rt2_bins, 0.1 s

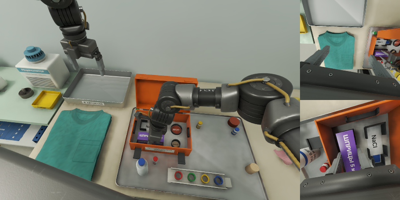R 412 111 59, -4 20 -98, 98 19 0, 39. L 494 395 321, 0 0 -100, 0 -100 0, 110. Base. Camera 124 23 689, 61 19 -77, 30 -95 0

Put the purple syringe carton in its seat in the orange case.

0 128 129 126 128 128 128 168 128 128 128 128 128 128 0 128 128 128
